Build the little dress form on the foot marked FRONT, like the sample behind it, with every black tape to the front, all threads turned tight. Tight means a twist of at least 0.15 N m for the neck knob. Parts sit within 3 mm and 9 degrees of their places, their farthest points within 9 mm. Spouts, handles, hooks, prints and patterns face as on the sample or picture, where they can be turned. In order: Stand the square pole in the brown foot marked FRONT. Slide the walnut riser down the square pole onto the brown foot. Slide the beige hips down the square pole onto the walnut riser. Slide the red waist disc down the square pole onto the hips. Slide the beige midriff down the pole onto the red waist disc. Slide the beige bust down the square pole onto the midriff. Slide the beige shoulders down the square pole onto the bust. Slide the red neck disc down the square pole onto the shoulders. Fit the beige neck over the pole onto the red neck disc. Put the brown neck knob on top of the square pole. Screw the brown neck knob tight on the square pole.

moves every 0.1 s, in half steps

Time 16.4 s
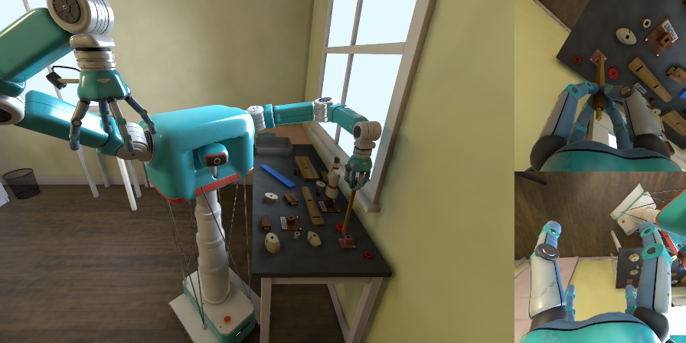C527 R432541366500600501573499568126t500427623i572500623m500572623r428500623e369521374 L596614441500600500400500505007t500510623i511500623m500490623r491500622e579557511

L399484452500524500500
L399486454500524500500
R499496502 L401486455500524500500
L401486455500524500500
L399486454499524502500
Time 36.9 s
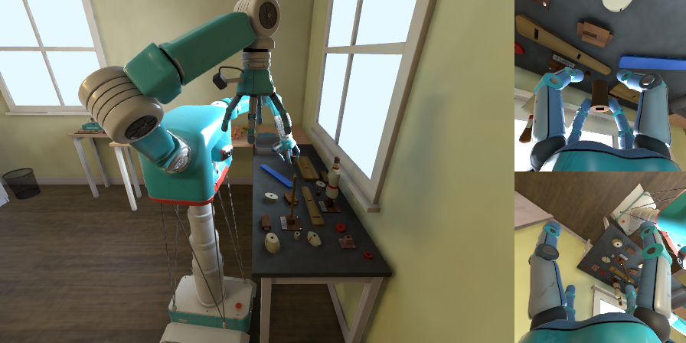C527 R503541382500600501512499599126t500427623i572500623m500572623r428500623e449521347 L548626532525596514405522521053t500540623i539500623m500473625r474500625e517555592

L483446406502534494500
L481448405502532494500e532468432
L481450405502532494500
L482452403502534494500
L482454403502534494500
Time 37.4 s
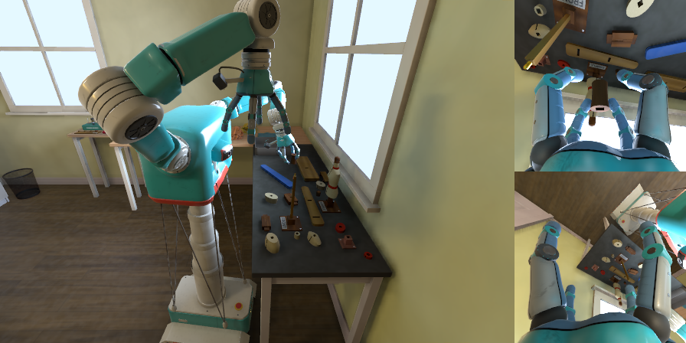C527 R503541382500600501512499599126t500427623i572500623m500572623r428500623e449521347 L543612504535594505419527552053t500540623i539500623m500473625r474500625e526547574

L481462401504532493500
L480472403505532491500
L482486416502526492500
L487498436502520494500
L493502467
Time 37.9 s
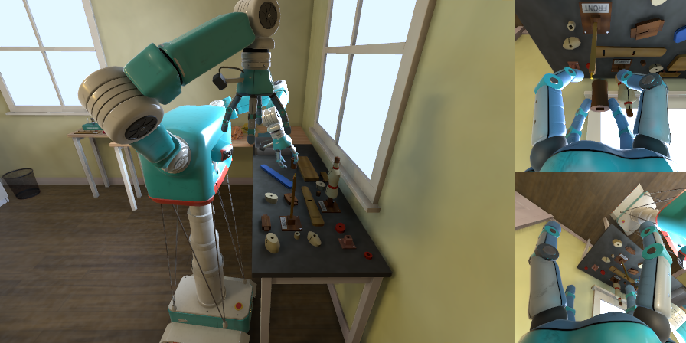C527 R503541381500600501512499599126t500427623i572500623m500572623r428500623e449521347 L539608482541591500436529571053t500540623i539500623m500473625r474500625e530545553

L497498489
hold
hold
hold
hold
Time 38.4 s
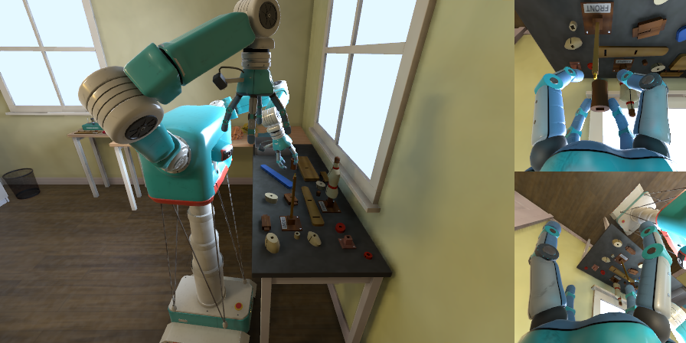C527 R503541382500600501512499599126t500427623i572500623m500572623r428500623e449521347 L539608482541591499436529571053t500540623i539500623m500473625r474500625e530545552

hold
L505510491502502501500
L511520482504502501500
L508522486
L503518497
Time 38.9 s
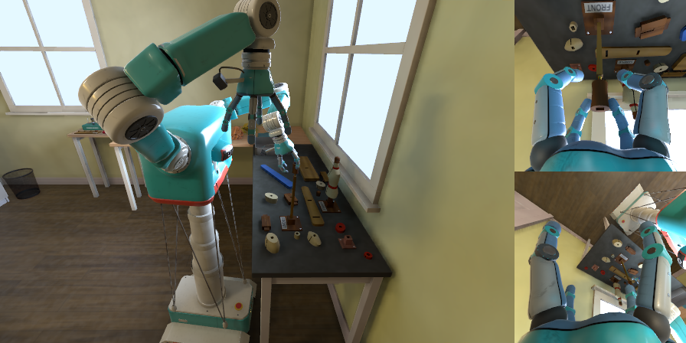C527 R503541381500600501512499599126t500427623i572500623m500572623r428500623e449521347 L541612479540592501436528572053t500540623i539500623m500473625r474500625e531547549

L498516501
L498514501
L498516499
L498516499
L498516501
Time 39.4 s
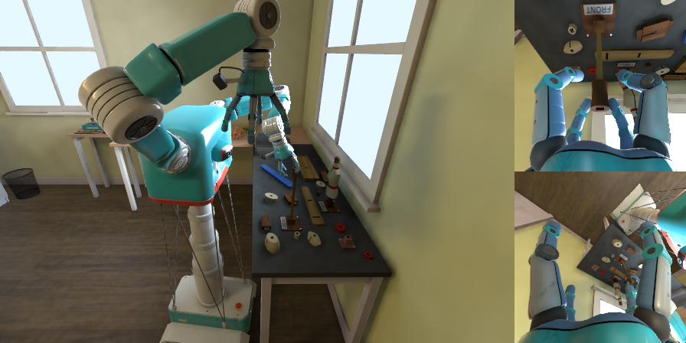C527 R503541381500600501512499599126t500427623i572500623m500572623r428500623e449521347 L541616479540592501436528572053t500540623i539500623m500473625r474500625e532550548

L498514501
L498508499
hold
L500498500
hold
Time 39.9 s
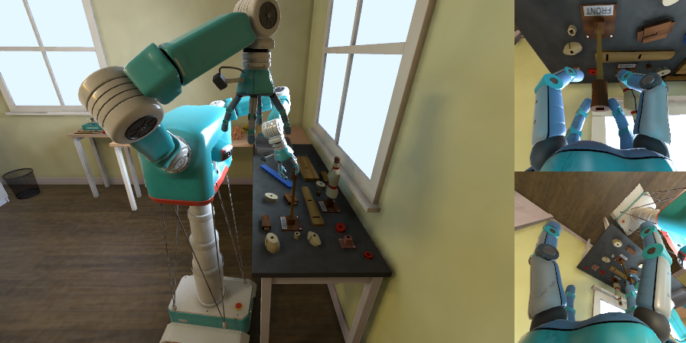C527 R503541382500600501512499599126t500427623i572500623m500572623r428500623e449521347 L541619479540592500436528572053t500540623i539500623m500473625r474500625e532551548

hold
L498524501
L498552501499502502500
L498572501
L500578500
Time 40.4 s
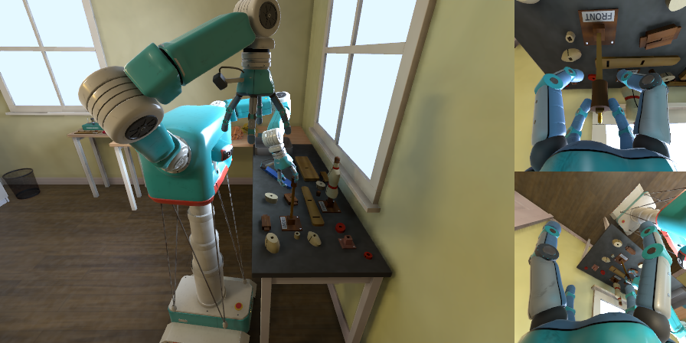C527 R503541382500600501512499599126t500427623i572500623m500572623r428500623e449521347 L541631480539592500436527572053t500540623i539500623m500473625r474500625e533557547

L500582500
L500582500
L498584499
L498584499
L499582502
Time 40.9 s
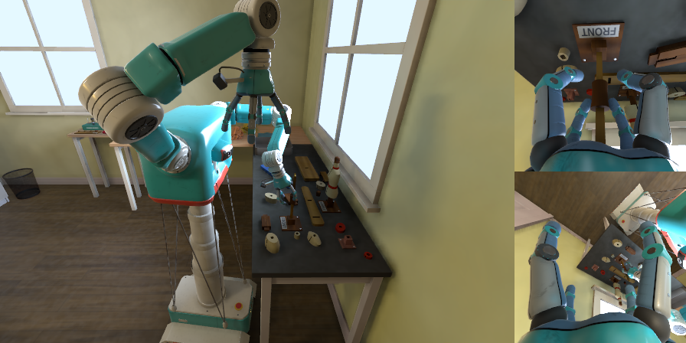C527 R503541382500600501512499599126t500427623i572500623m500572623r428500623e449521347 L541654479539592500436527572053t500540623i539500623m500473625r474500625e534572544

L500580500
L500576500
L498570499
L498552501
L498532501
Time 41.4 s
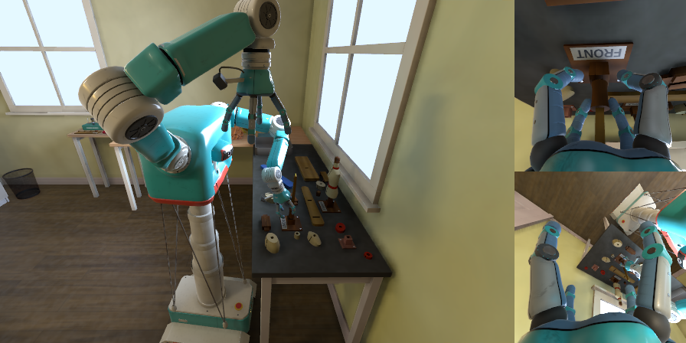C527 R503541381500600501512499599126t500427623i572500623m500572623r428500623e449521347 L541671479539592500436527572053t500540623i539500623m500473625r474500625e532585541

L498514499
hold
hold
L500500500500500500500
hold
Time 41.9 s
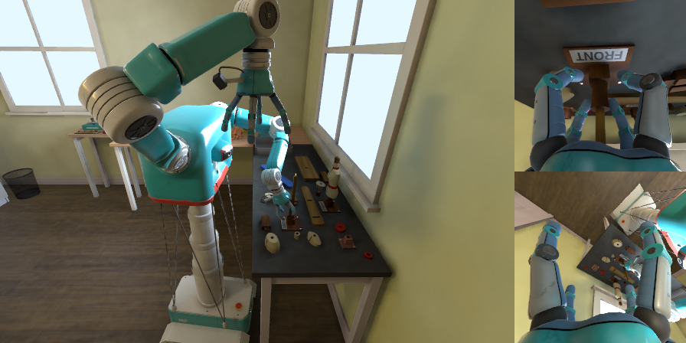C527 R503541382500600501512499599126t500427623i572500623m500572623r428500623e449521347 L541673479540592500436528572053t500540623i539500623m500473625r474500625e532587540

L498498501
hold
hold
Lm500491500r491500500
hold
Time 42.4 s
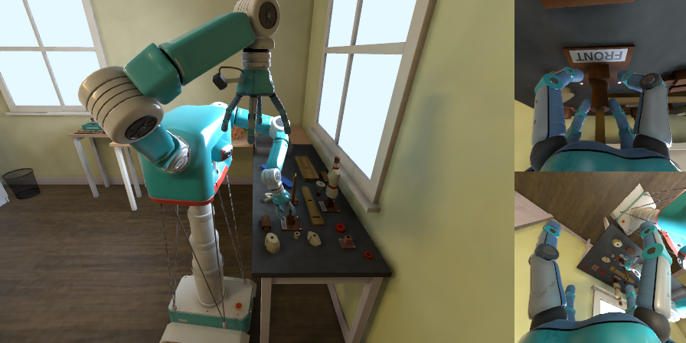C527 R503541382500600501512499599126t500427623i572500623m500572623r428500623e449521347 L541673479540592500437528572054t500540623i539500623m500472625r473500625e532587540

Lm500491500r491500500
L500498500m500491500r491500500
Lm500493499r493500499
Lm500496499
hold
Lm500500499r499500499
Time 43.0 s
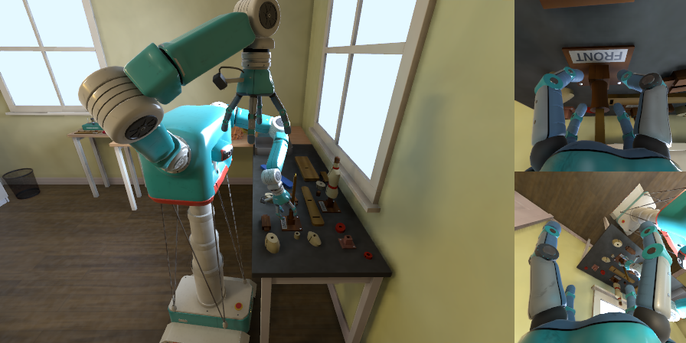C527 R503541382500600501512499599126t500427623i572500623m500572623r428500623e449521347 L541673480540592500436527572066t500540623i539500623m500460624r461500624e532587540

hold
hold
R503526511500492500500t500508500i492500500m500492500r508500500 L473480501
R508556523502484501500t500512500i488500500m500488500r512500500 L445466503500498500500
R512580531502478501500t500511500i489500500m500489500r511500500 L421464513496494505500
R515590535502474501500t500506501i497500501m500497501r503500501 L416472530495490509500
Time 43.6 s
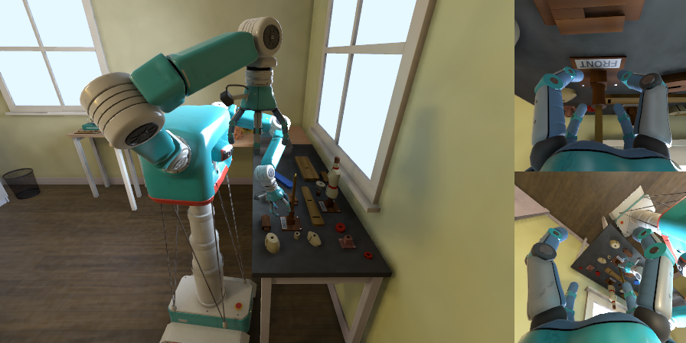C527 R505552385499600501502499600110t500438624i562500624m500562624r438500624e450523346 L531668481538592500435527571066t500540623i539500623m500460623r460500623e532585541

R518596540504472501500t500514502i478500502m500478502r522500502 L451478563496484515500
R518598540504470499500t500499499i497500499m500497499r503500499 L497482589494480519500
R518598538502470499500t500498498i500500498m500500498r500500498 L532484601494480521500
R518596538502472499500t500497499i501500499m500501499r499500499e532506505 L545484598494482519500
R516596538504474499500t500500499i504500499m500505499r496500499e539504509 L552482596495484517500
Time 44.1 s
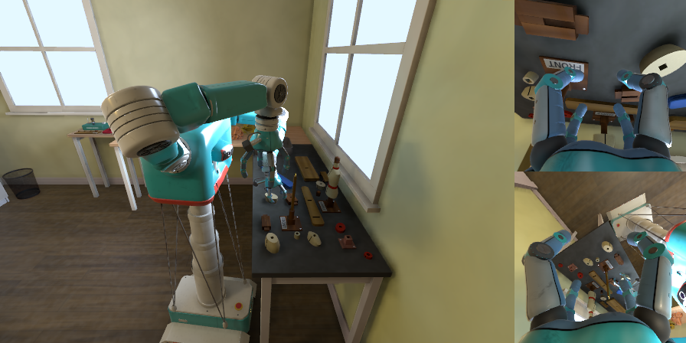C527 R510578396498600504475496597101t500441623i555500624m500555624r445500624e457527345 L530664502523597500420519557066t500540623i539500623m500460623r460500623e531578565

R516598538504472499500 L552482594498484516500
R516598538504472499500 L554484595498482516500
R518598538502472499500 L556484595498482516500
R518596538502472499500 L554482595499482516500
R516596538502472499500i501500500r499500500e566524523 L551482592499484516500
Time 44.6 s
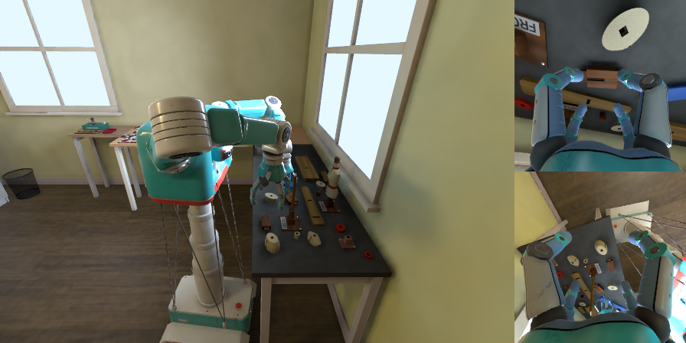C527 R514603405497600506453493588103t500442623i557500623m500558623r443500623e472531349 L543660525510600500411509545066t500540623i539500623m500460623r460500623e522569587

R516598538504472499500e569530528 L543486575500486515500
R516598538505472497500e568538530 L532488557499490510500
R517598536503472497500 L516492532501494504500
R517596536503472497500
R516596538504472499500
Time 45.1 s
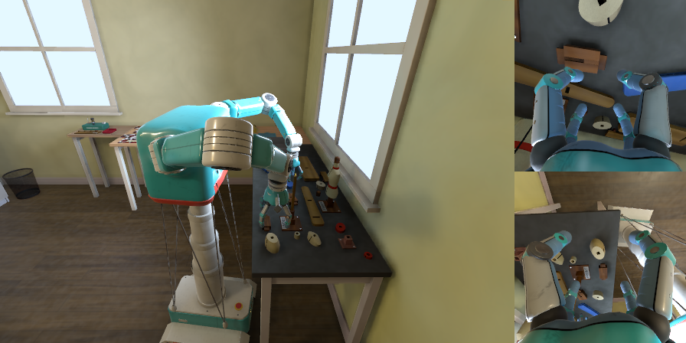C527 R519632417496600509430491571103t500442623i558500623m500558623r442500623e491542357 L551658540500600500407500536066t500540623i539500623m500460623r460500623e518567593

R516596538504472499500
R518596538503472497500
R516596538503474497500e551564548
R516596538505474497500
R515592535505474497500
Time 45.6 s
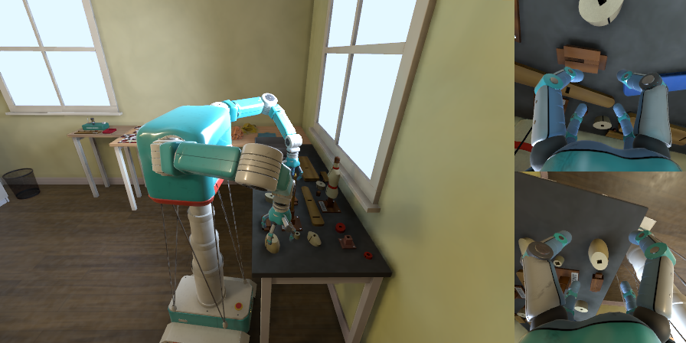C527 R523659427495599512414490550103t500442623i558500623m500558623r442500623e505560368 L551658540501600500407500536066t500540623i539500623m500460623r460500623e519567593

R512578531503478497500
R510558524501482496500
R504530514
hold
hold
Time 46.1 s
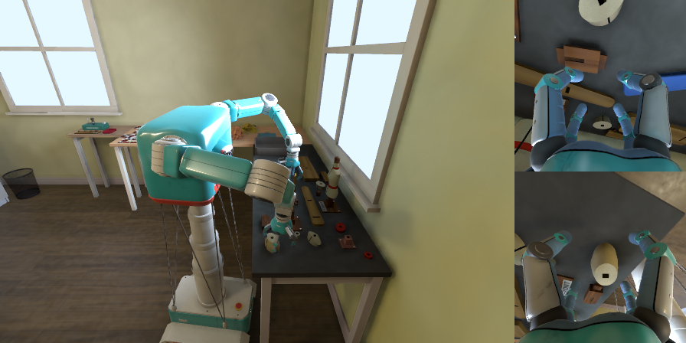C527 R526673432495599512408491538103t500442623i558500623m500558623r442500623e510571375 L551658540501600500407500536066t500540623i539500623m500460623r460500623e519567593

hold
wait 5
R498496501
R498494501
hold
hold
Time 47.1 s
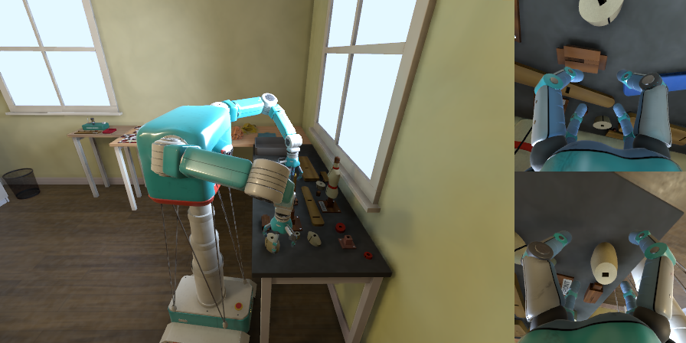C527 R525672433495599513408491539103t500442623i558500623m500558623r442500623e510571375 L551658540501600500407500536066t500540623i539500623m500460623r460500623e519567593

R498498499
R496502499
R490522497500498500500
R486544498
R488554499
R496548499
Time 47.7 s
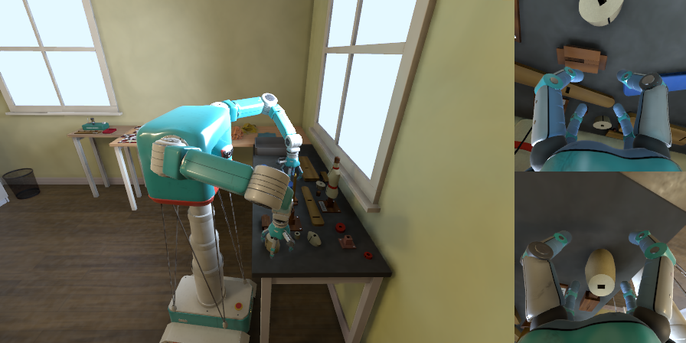C527 R523680432495599512408490538103t500442623i558500623m500558623r442500623e510577376 L551658540501600500407500536066t500540623i539500623m500460623r460500623e519567593

R498528499
hold
hold
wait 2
Rm500487501r513500501
hold
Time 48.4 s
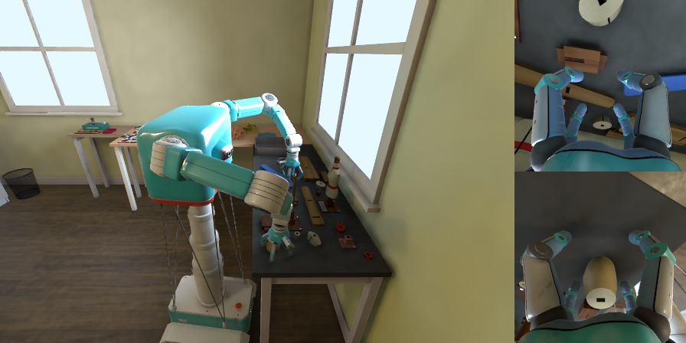C527 R523684432495599513408491538101t500442623i558500623m500557623r444500624e510580376 L551658540501600500407500536066t500540623i539500623m500460623r460500623e519567593

Rm500488500
Rm500493499r507500499
Rm500494499r506500499
Rm500492499r507500499
Rm500490499r508500499
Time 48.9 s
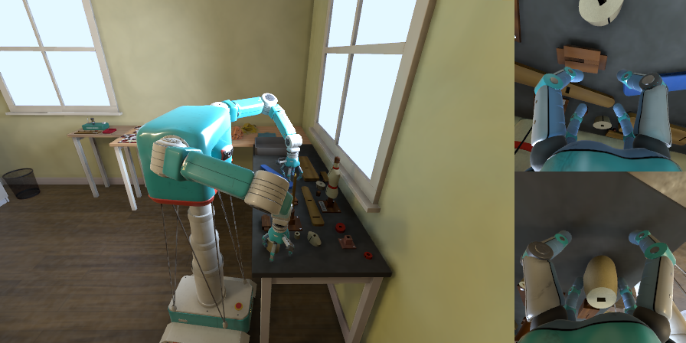C527 R523684432495599513408491538090t500442623i558500623m500546623r454500624e510580376 L551658540501600500407500536066t500540623i539500623m500460623r460500623e519567593

Rm500489499r509500499
Rm500487499r510500499
Rm500486499r511500499
hold
hold
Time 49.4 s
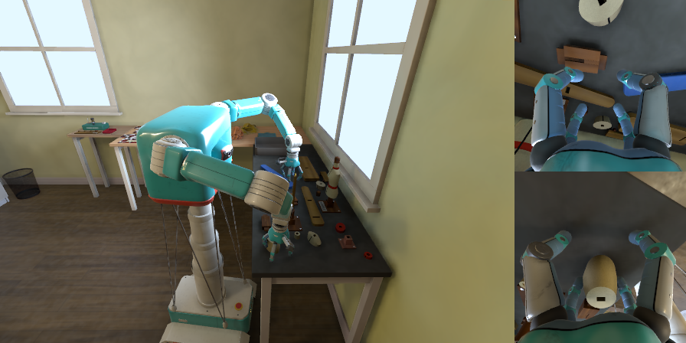C527 R523684432495599513408491538088t500442623i558500623m500544623r454500623e510580376 L551658540501600500407500536066t500540623i539500623m500460623r460500623e519567593

R499472502e502478501
R499442504e500454492
R500418515500502500500e502442499
R500408529500506500500
R504402543500510500500
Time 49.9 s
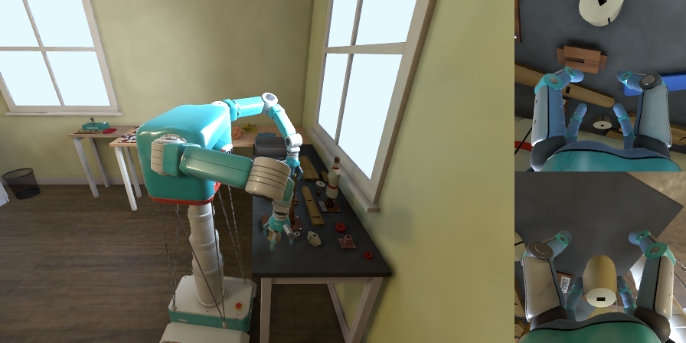C527 R524669435496599513409491540088t500442623i558500623m500544624r454500624e510568376 L551657540501600500407501536066t500540623i539500623m500460623r460500623e519566593

R503406549500512500500
R504404551500512500500
R504402551500512500500
R504404551500512500500e501444532
R504404551498512499500e499442533
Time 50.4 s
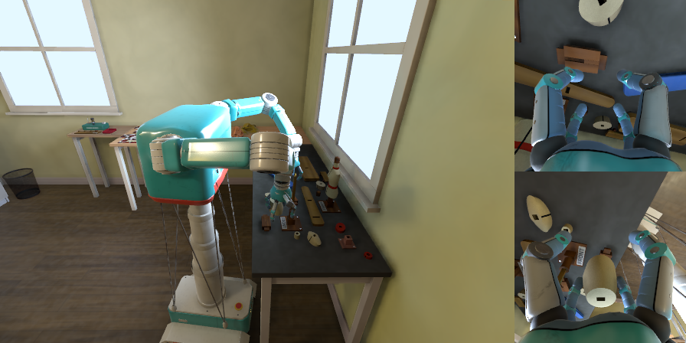C527 R526644448497599512414491550088t500442623i558500623m500543624r454500624e511553382 L551658540501600500407500536066t500540623i539500623m500460623r460500623e519567593

R504404551498512499500e497446532
R506402552500512500500e495448532
R506404552500512500500
R506406552500512500500
R514408552500514500500
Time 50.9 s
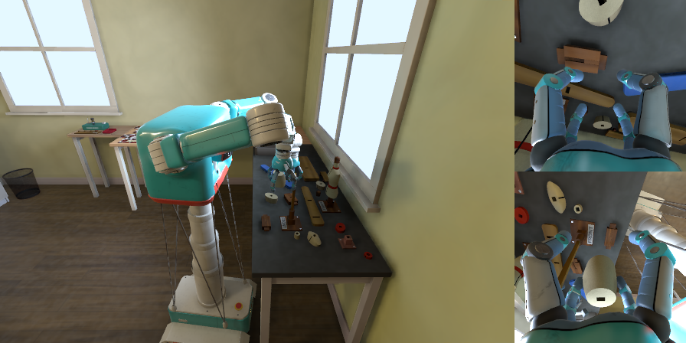C527 R528619462499599511420492559088t500442623i558500623m500543624r454500624e509539391 L551658540501600500407500536066t500540623i539500623m500460623r460500623e519567593

R524412553500514500500
R544428550500514500500
R563450543500512500500
R566474531500510500500
R557490520500508500500
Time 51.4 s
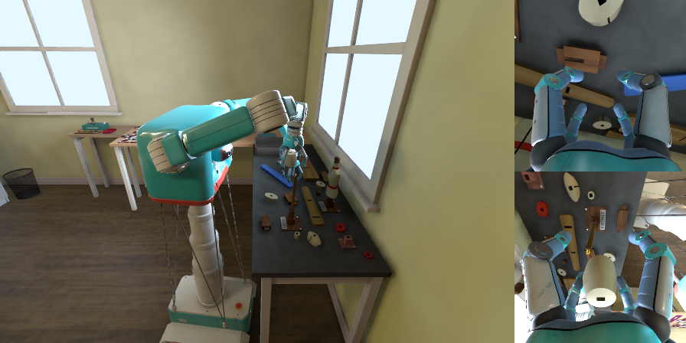C527 R541603474500599511427492568088t500442623i558500623m500543624r454500624e510536404 L551658540501600500407500536066t500540623i539500623m500460623r460500623e519567593

R531498509
R508498502
R498496499501500498500
hold
hold
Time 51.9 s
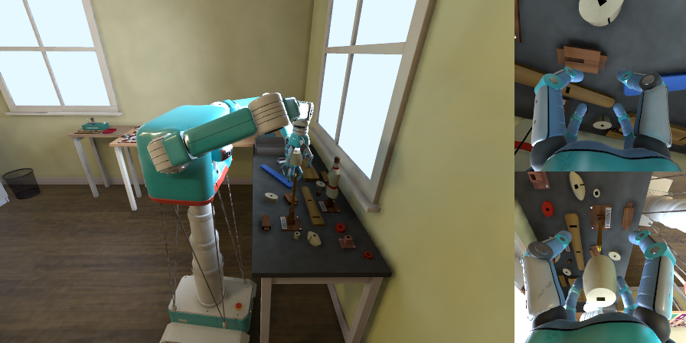C527 R546603475500599511429492570088t500442623i558500623m500543624r454500624e511538407 L551658540501600500407500536066t500540623i539500623m500460623r460500623e519567593

hold
hold
R500520485504502499500
R501542473508504500500
R501548473508504502500
R501542482
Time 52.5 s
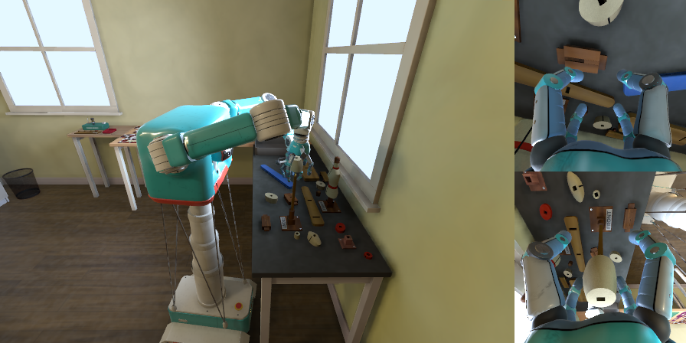C527 R546609471500599514430490571088t500442623i558500623m500543624r454500624e512541401 L551658540501600500407500536066t500540623i539500623m500460623r460500623e519567593

R498532493502502501500
R498522499
R498518499
R498520499
R498520501
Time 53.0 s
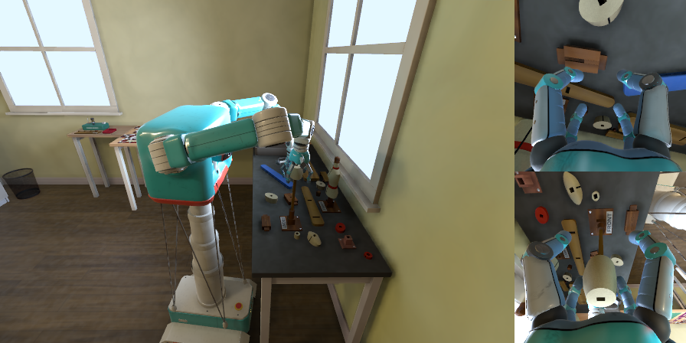C527 R546618470499599516431488571088t500442623i558500623m500543624r454500624e513545400 L551658540501600500407500536066t500540623i539500623m500460623r460500623e519567593

R498516501
R498508499
R498502499
hold
hold
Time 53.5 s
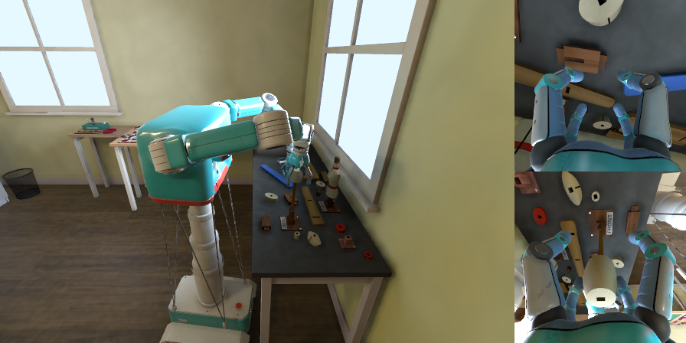C527 R546621470500599516431488571088t500442623i558500623m500543624r454500624e514547400 L551658540501600500407500536066t500540623i539500623m500460623r460500623e519567593

hold
R496522499
R494548498
R496568499
R498574499
